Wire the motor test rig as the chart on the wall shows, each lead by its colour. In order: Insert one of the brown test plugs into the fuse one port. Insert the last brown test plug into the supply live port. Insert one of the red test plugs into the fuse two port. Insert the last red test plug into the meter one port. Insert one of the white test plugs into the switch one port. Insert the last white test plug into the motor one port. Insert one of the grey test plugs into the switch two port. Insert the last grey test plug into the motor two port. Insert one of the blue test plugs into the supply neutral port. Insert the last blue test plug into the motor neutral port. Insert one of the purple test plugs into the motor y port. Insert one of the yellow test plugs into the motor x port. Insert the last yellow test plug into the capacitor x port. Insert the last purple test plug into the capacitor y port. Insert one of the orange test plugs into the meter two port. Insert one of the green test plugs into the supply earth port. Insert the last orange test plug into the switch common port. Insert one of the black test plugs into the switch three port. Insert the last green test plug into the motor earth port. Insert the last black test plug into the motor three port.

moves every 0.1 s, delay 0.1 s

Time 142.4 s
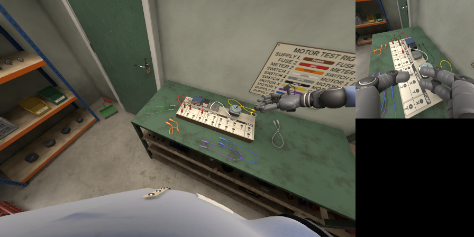C552 R612621367448567553575506566020t500478659i515521660m485520660e696555220

R519490506493485489500e499514537
R522488509491482487500e493559558
R526487509489479485500e490555571
R527487507489478484500e488549574
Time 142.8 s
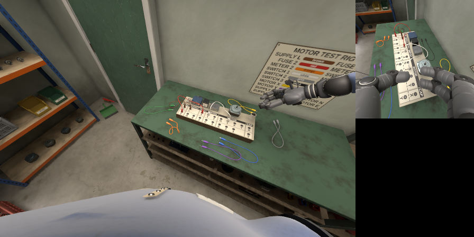C552 R618619370449577540564502577020t500478659i515521660m485520660e695560233

R524490504490481487500e488538564
R515494502493486491500e491516542
R508497501497491493500e496496523
R505496500498493494500e498486516
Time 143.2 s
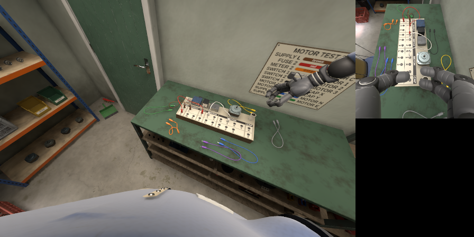C552 R626617371454586522546502589020t500478659i515521660m485520660e692568250

R506497501498494494500e499477513
R507498503498494495500e499475512
R507498503498493495500e498475512
R506498502498493495500e498474512
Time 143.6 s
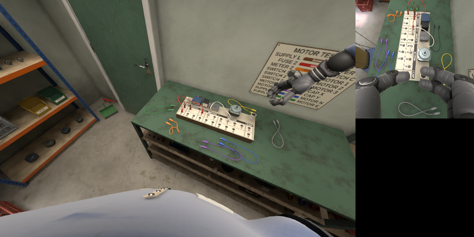C552 R630617372459590515537501593020t500478659i515521660m485520660e692557256

R506498501498494495500e497477511
R506497501499494495500e496477510
R506497502499494495500e496477511
R507497502499493494500e495477513
